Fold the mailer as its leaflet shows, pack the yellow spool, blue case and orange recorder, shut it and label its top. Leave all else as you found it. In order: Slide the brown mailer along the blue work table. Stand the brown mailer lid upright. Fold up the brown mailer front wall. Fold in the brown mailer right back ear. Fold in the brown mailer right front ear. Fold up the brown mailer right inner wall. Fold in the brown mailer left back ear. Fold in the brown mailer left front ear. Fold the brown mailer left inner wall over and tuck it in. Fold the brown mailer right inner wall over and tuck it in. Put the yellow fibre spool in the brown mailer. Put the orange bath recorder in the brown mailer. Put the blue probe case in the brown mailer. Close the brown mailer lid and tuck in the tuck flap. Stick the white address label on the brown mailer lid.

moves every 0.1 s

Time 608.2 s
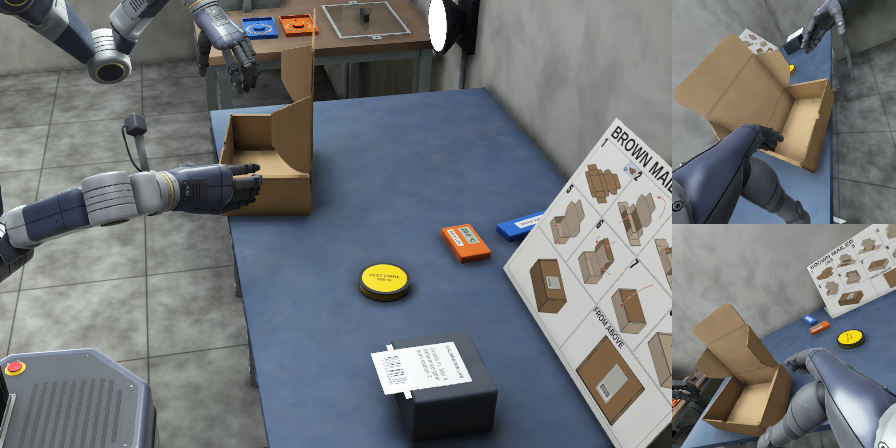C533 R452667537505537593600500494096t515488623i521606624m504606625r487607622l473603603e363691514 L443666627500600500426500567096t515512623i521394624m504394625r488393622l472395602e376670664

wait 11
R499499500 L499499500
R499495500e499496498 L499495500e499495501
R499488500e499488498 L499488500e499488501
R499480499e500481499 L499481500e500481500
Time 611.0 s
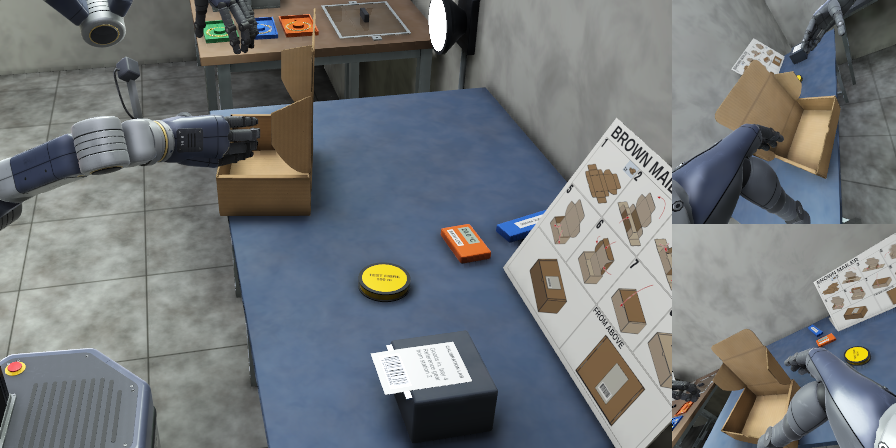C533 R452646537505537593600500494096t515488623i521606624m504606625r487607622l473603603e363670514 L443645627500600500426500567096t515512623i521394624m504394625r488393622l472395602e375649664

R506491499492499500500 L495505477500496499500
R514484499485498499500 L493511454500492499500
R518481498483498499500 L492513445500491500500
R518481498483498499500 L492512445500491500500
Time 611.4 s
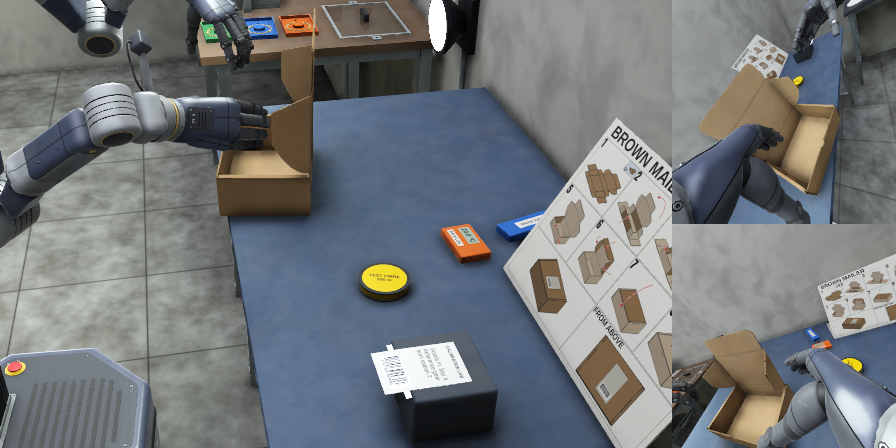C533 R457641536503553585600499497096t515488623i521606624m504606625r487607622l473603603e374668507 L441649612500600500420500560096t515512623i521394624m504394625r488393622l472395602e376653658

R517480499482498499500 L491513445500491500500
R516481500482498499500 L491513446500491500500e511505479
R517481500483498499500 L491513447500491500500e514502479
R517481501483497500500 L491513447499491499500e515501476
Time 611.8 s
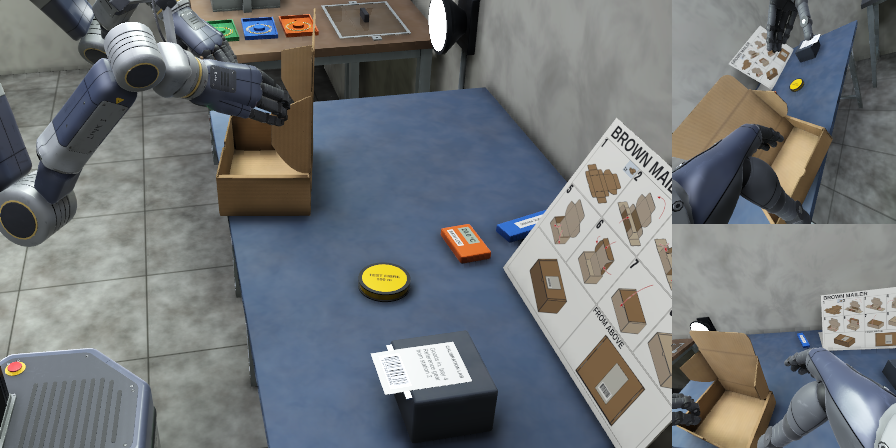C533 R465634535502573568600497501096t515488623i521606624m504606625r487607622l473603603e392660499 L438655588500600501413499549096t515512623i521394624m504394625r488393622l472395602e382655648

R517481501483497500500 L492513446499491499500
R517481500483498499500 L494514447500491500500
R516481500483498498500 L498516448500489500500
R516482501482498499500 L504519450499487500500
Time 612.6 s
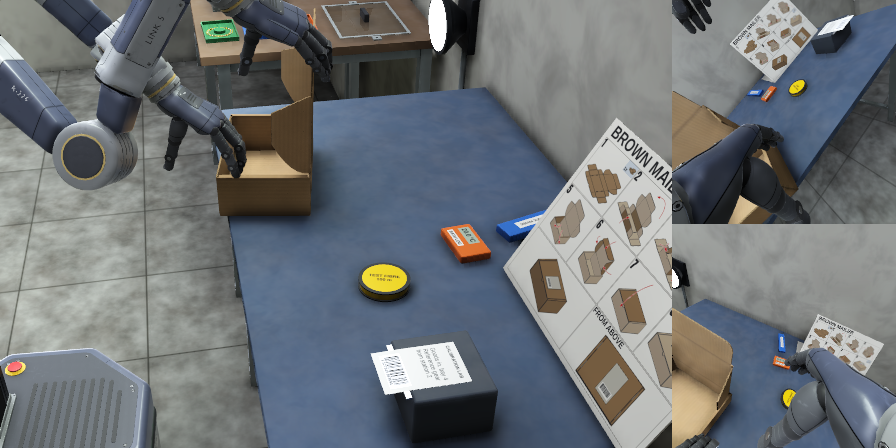C533 R481620534499598522600498510096t515488623i521606624m504606625r487607622l472603603e419633493 L446673547500600501401500511096t515512623i521394624m504394625r488393622l472395602e397649619

R516483502483497499500 L541528478499481499500e512484466
R515484502484498499500 L539525481499482499500e510482465
R508489502490499499500 L523515490499489499500
R501495501 L508504498499496499500
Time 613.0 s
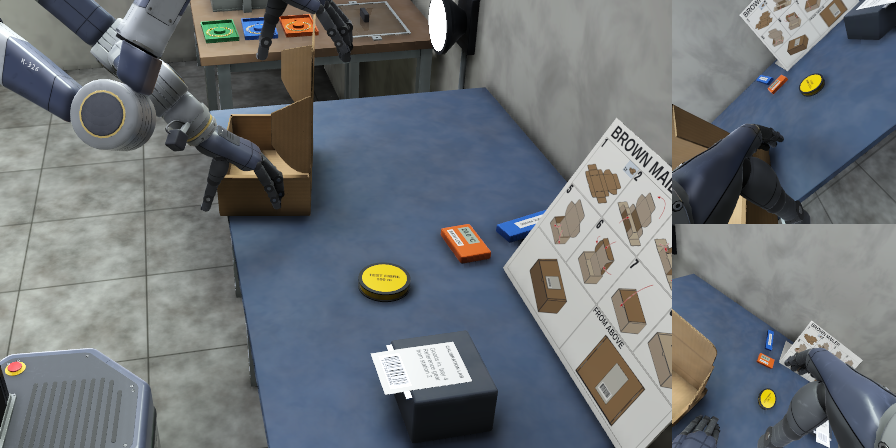C533 R488614533500600501599500513096t515488623i521606624m504606625r487607622l472603603e425621495 L461683538500600501401500488096t515512623i521394624m504394625r488393622l472395602e401643606

R498499501
L499499502
hold
R499499501499500500500
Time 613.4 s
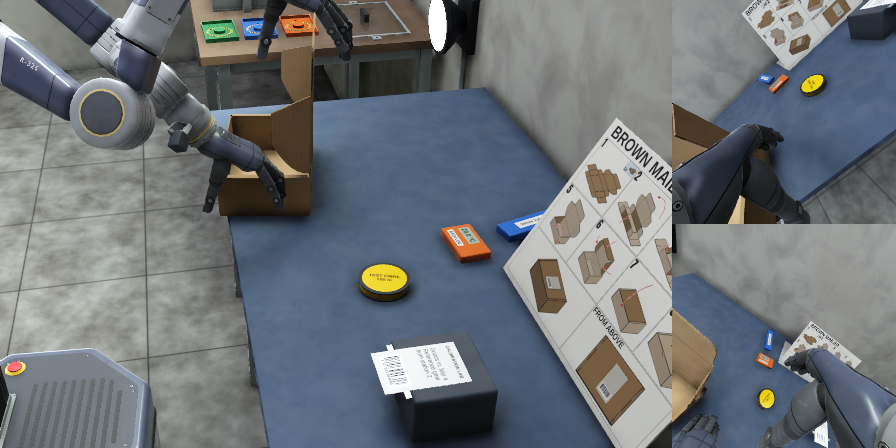C533 R488613533500600500599500513096t515488623i521606624m504606625r487607622l472603603e425621495 L461683538501600500401501487096t515512623i521394624m504394625r488393622l472395602e401643606

L500500502
R498499501500500500500
L499499502
hold
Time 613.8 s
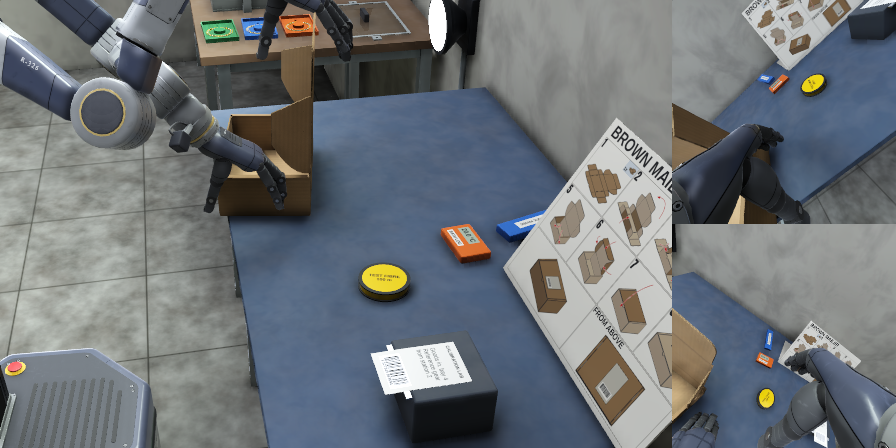C533 R488613533500600500599500513096t515488623i521606624m504606625r487607622l472603603e425621495 L461683539501600500401501487096t515512623i521394624m504394625r488393622l472395602e401643606

R499499501
hold
hold
B501498501
B503492504
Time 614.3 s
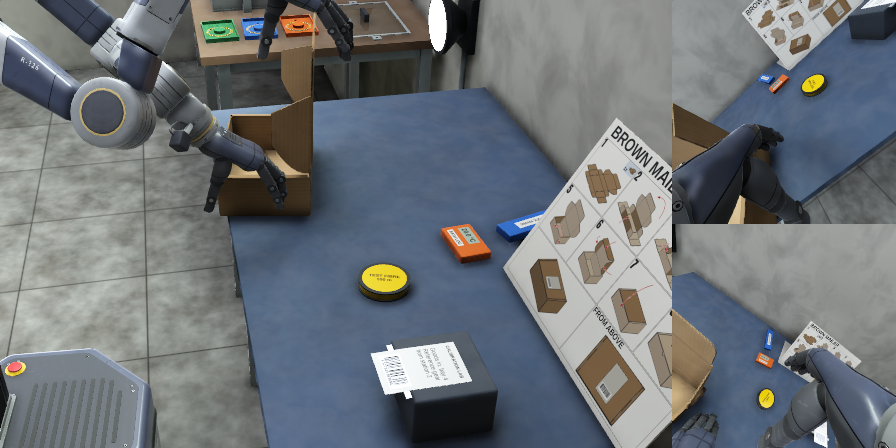C533 R488613533500600500599500513096t515488623i521606624m504606625r487607622l472603603e425621495 L462683539501600500401501487096t515512623i521394624m504394625r488393622l472396602e401643606

B506484509
B509474515
B512466519
B515458523
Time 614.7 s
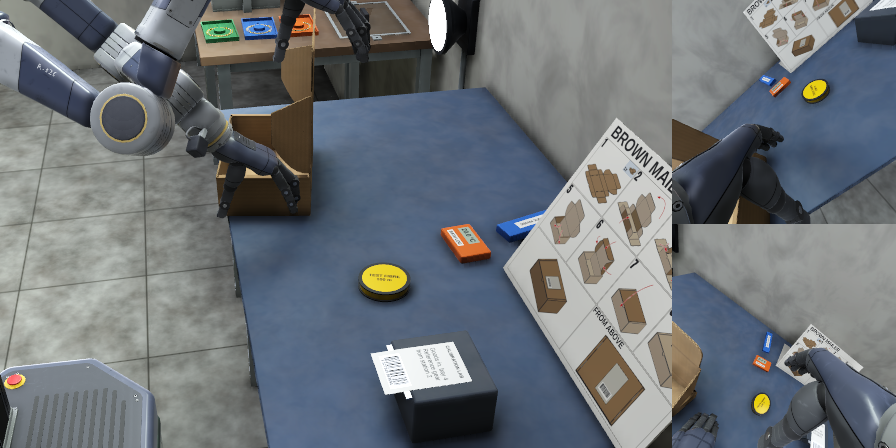C533 R495613530500600500598500518096t515488623i521606624m504606625r487607622l472603603e433621489 L469683534501600500402501482096t515512623i521394624m504394625r488393622l472395602e404643599

B518452527
B520447530
B521444532
B522441533
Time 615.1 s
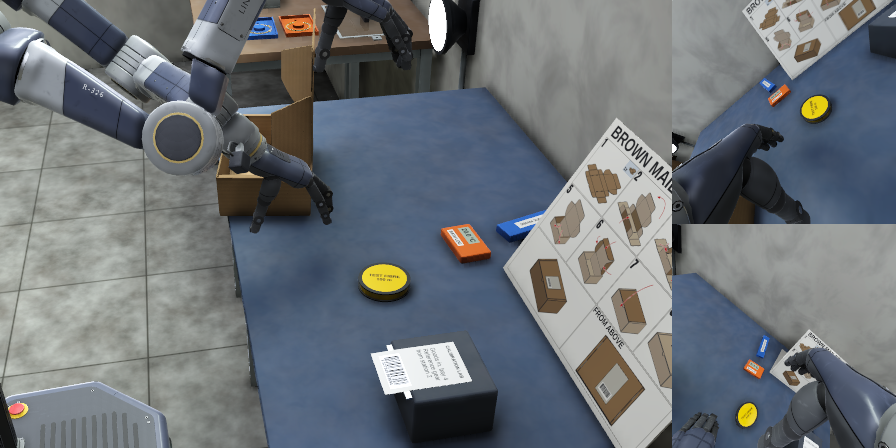C533 R511613522500600500596500527096t515488623i521606624m504606625r487607622l472603603e451621477 L484683524500600500404501473096t515512623i521394624m504394625r488393622l472396602e413643584

B522440534
B522440534
B522441533
B521444531
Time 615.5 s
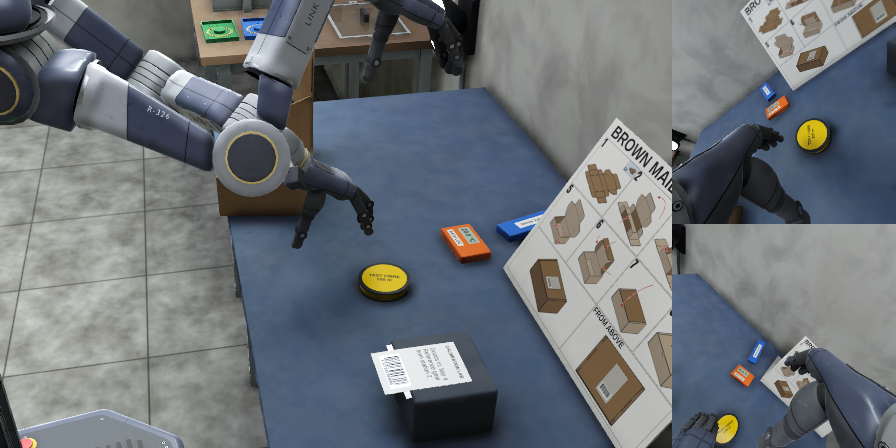C533 R528613516500600500593500537096t515488623i521606624m504606625r487607622l472603603e474621465 L501683515500600500407501464096t515512623i521394624m504394625r488393622l472395602e424643568

B519449529
B517455526
B515461522
B511469518
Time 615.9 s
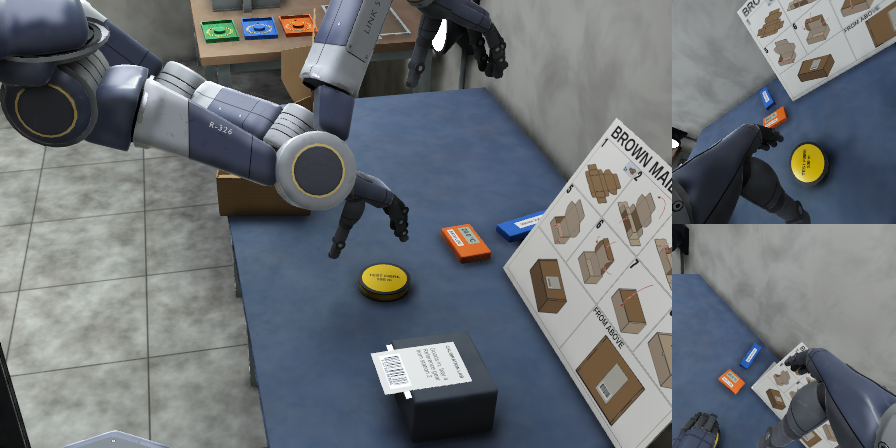C533 R541614513500600500590500544096t515488623i521606624m504606625r487607622l472603603e492621458 L514684510500600500410500457096t515512623i521394624m504394625r488393622l472395602e434643557

B508478513
B505486508
hold
hold
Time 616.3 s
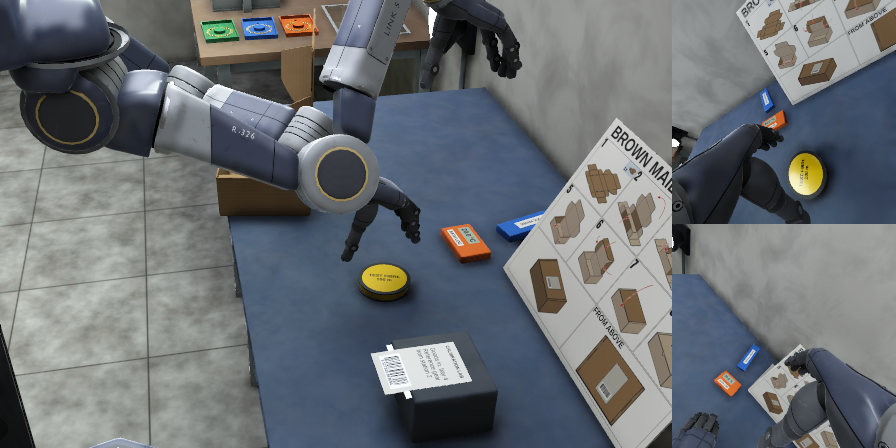C533 R544614513500600500589500546096t515488623i521606624m504606625r487607622l472603603e498621456 L518684509500600500411500455096t515512623i521394624m504394625r488393622l472395602e437643553

B500500500
hold
hold
hold
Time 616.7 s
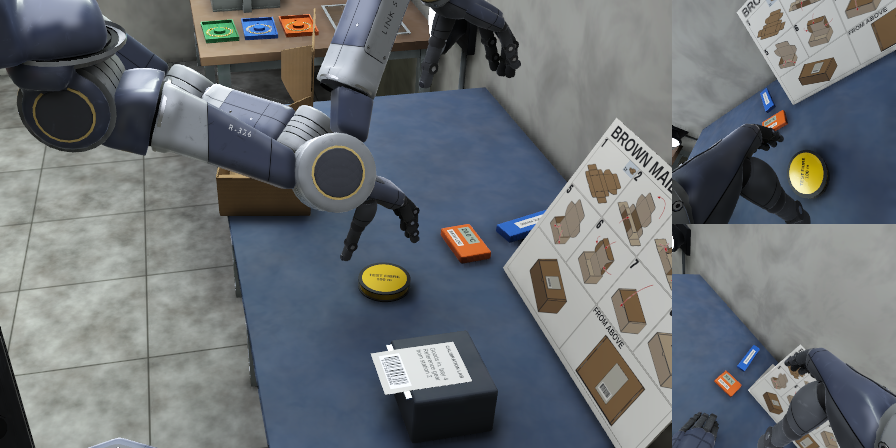C533 R544614513500600500589500546096t515488623i521606624m504606625r487607622l472603603e498621456 L517684509500600500411500455096t515512623i521394624m504394625r488393622l472395602e438643553

hold
hold
L502517501
L506535501500499500500
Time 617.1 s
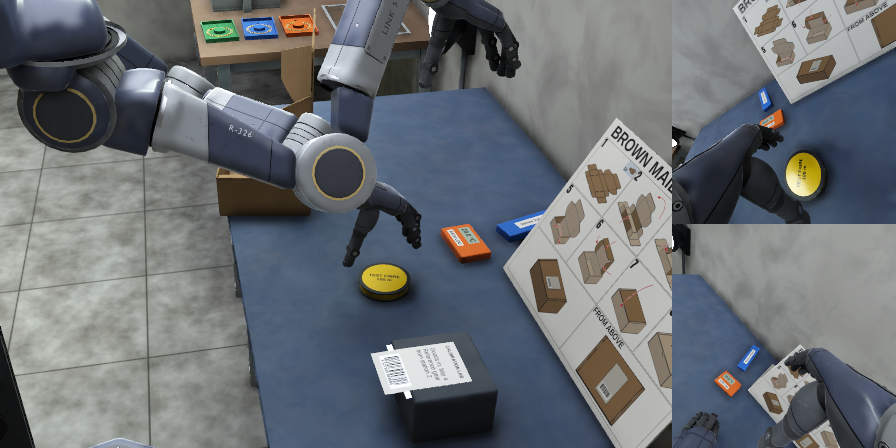C533 R544613513500600500589500546096t515488623i521606624m504606625r487607622l472603603e498621456 L519689509500600501411500455096t515512623i521394624m504394625r488393622l472395602e437643552

L504533501
L501521501499499500500
L499516500
L498514501
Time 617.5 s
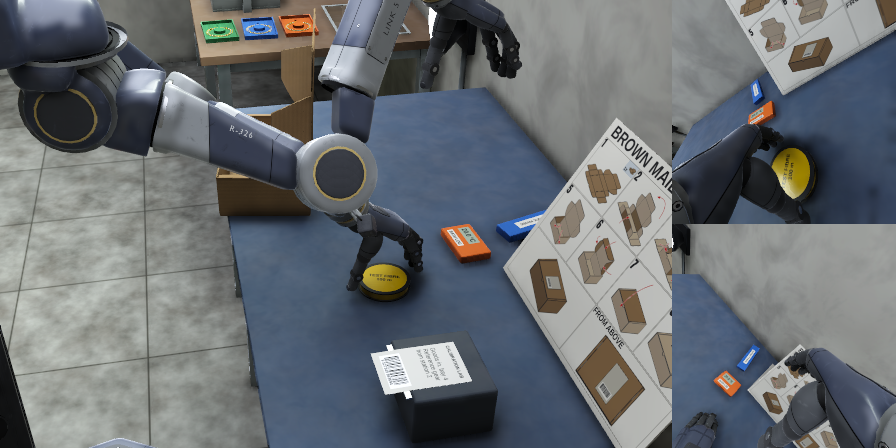C533 R544613513500600500589500546096t515488623i521606624m504606625r487607622l472603603e498621456 L520699509500600500411500454096t515512623i521394624m504394625r488393622l472396602e436645550

L498508501
hold
hold
L499499500
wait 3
Lt500499500i500503501m500502500r500502500l500501501
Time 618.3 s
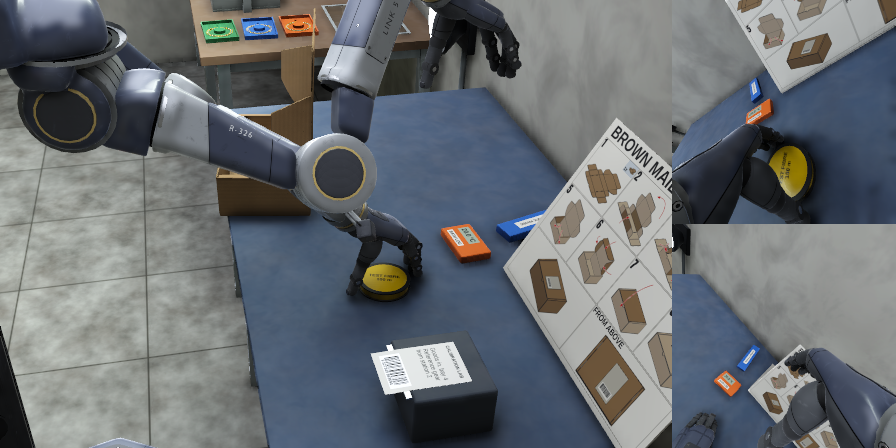C533 R544613513500600500589500546096t515488623i521606624m504606625r487607622l472603603e498621456 L520700509500600500411500454096t515512623i521394624m504394625r488393622l472396602e436645549

Lt500496501i500510501m500506500r500505500l500503502
Lt500494501r500505500
Lt500492501i500507500m500506500r500505500l500503502
Lt500493500i500506500m500506500r500505500l500504502
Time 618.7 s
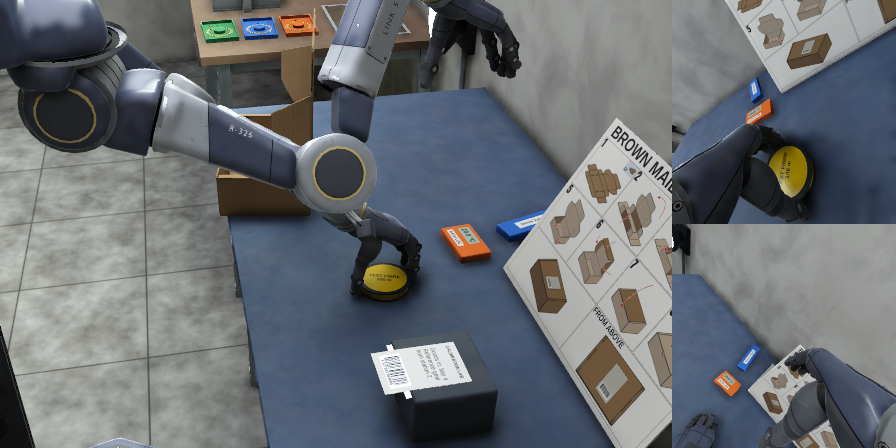C533 R544613513500600500589500546096t515488623i521606624m504606625r487607622l472603603e498621456 L520700509500600500411500454086t516504624i521405625m504401625r488400622l472399604e436645549

Lt499495500i500507500m500506500r500505500
Li500502500m500506500r500505500
Lt500500501m500506500r500505500l500501501
Lm500505500r500505500
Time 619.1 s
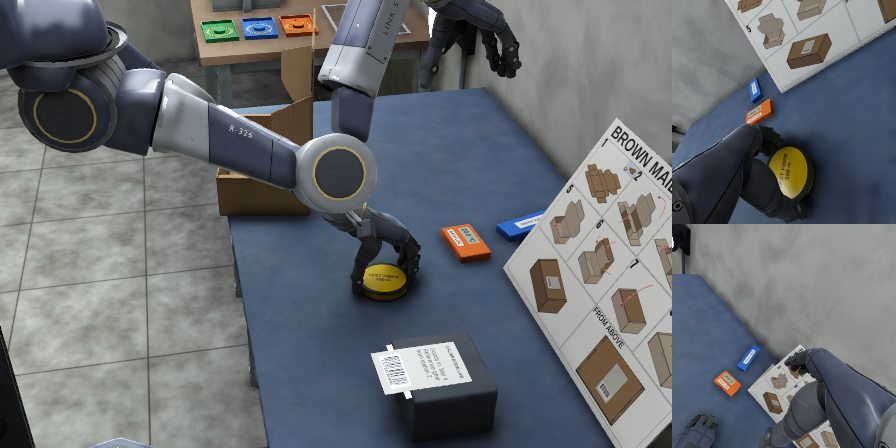C533 R544613513500600500589500546096t515488623i521606624m504606625r487607622l472603603e498621456 L520700509500600500411500454081t515504624i521407625m504408625r488406622l472402606e436645549

Lt500498500i500503500m501500500r500506500l500503501
Lt500488501i499507501m500501500r500507500l500509503
Lt500479501i499511501m500503500
Lt501475501i499514501m500506500
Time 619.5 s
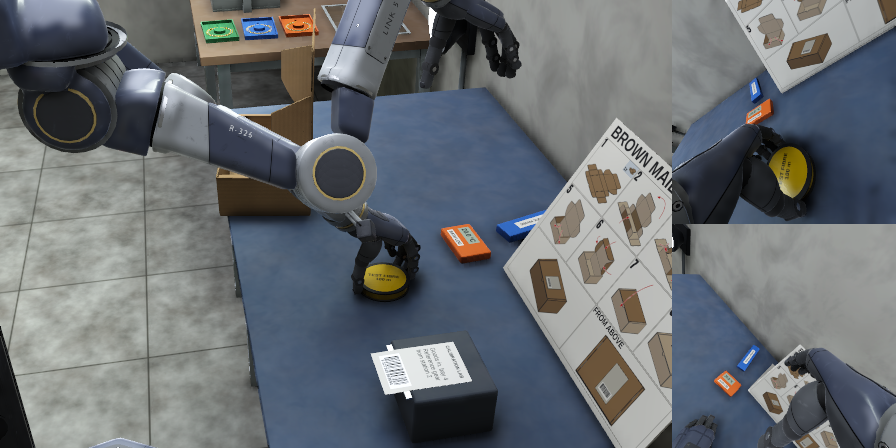C533 R544613513500600500589500546096t515488623i521606624m504606625r487607622l472603603e498621456 L520700509500600500411500454078t515501625i521408625m504408625r488413622l473414610e436645549

Lt501477500m500507500
Li500515500
hold
Lr500503500
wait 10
L498498500
hold
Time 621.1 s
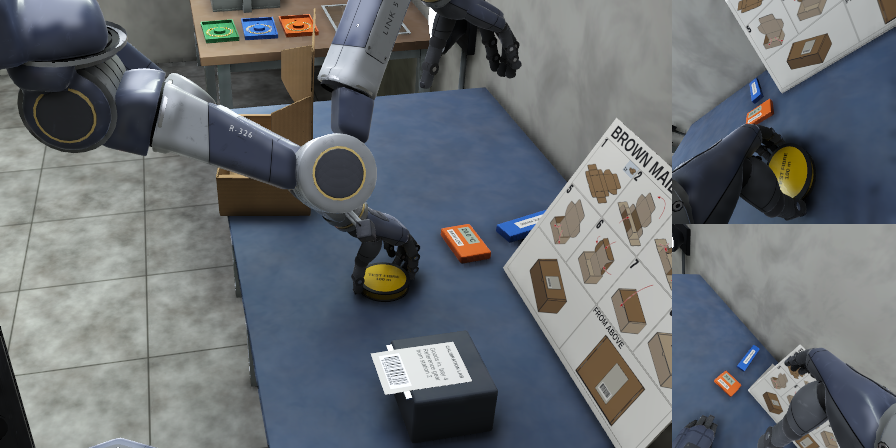C533 R544613513500600500589500546096t515488623i521606624m504606625r487607622l472603603e498621456 L519700509500600500411500454077t515500625i522408625m503408625r488415622l473415610e436646549

hold
hold
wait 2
Rt500509501i500492501m500495500r500496500l500496502 L499488501
Rt500510501i500491501m500494500r500489500 L499477501
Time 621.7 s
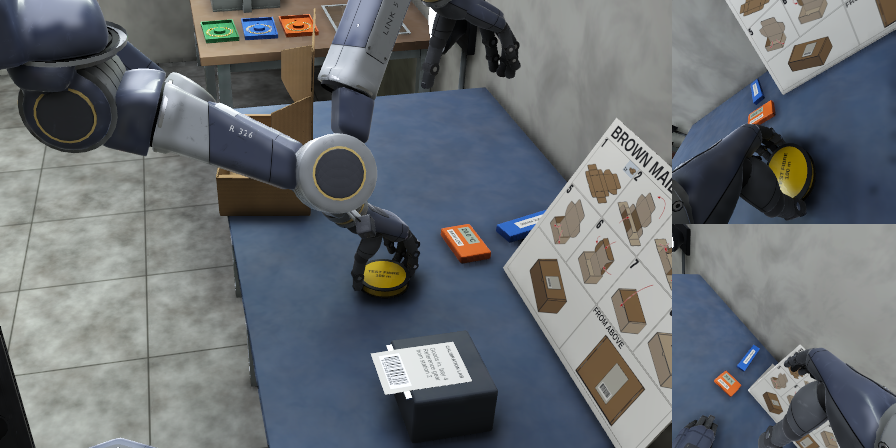C533 R544613513500600500589500546094t515493624i521601625m504603625r487604622l473600605e498621456 L520697509500600500411500454077t515500625i522408625m503408625r488415622l473414610e436645550

Ri500492501m500494500l500495502 L499469501
Rm500494500r500496500 L498465500e508490505
Rt500504501i500497501m500499501r500498500 L499460500
R499502501t500501500i500499500m500497500 L495461501
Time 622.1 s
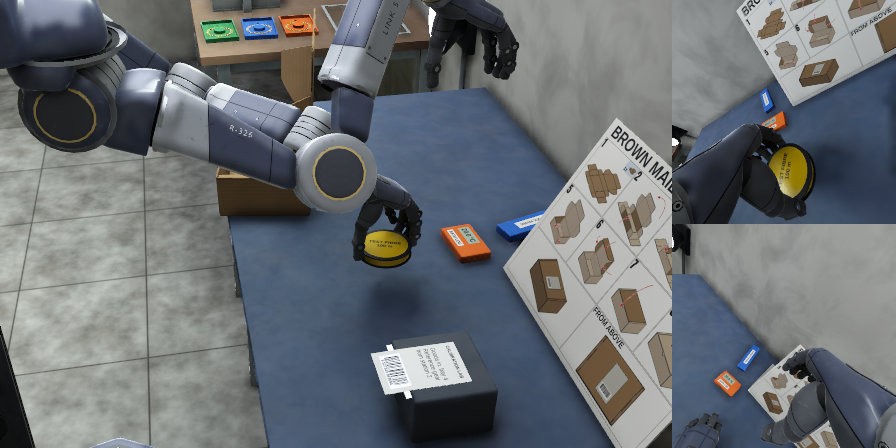C533 R544614513500600500589500546082t515499624i521595626m504598626r487597622l474593607e498621456 L519681509500600500411500454077t515500625i522408625m503408625r488415622l473414610e439642552

R501518506500501500500m500498500 L477474506
R503536512500503500500 L457489512
R504545515500503500500 L447497515
R505545515500503499500 L445498516
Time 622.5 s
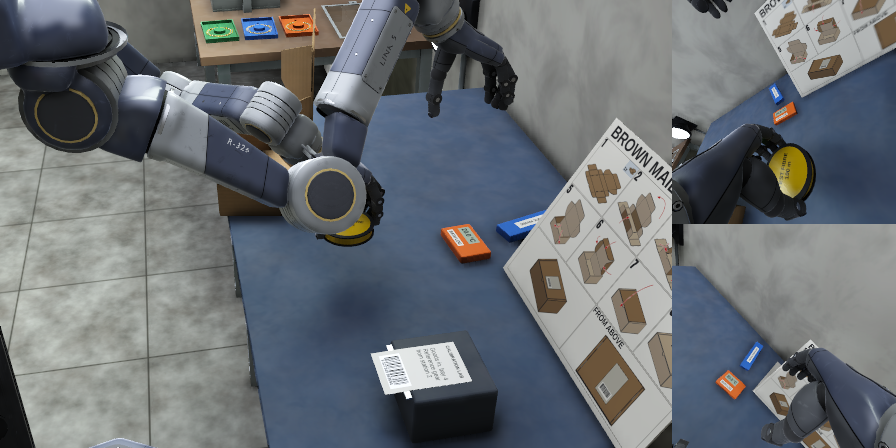C533 R546629518500600500591500542081t515499624i521595625m504596625r487596622l474593608e495629457 L502676514501600499411500454077t515500625i522408625m503408625r488415622l473414610e432649559

R505545514500503499500 L445498515e470522519
R505545513500503500500 L446498514
R505545513500503500500 L447498514t499478500i499514500r500501500
R505544514500503500500e489515503 L446498514
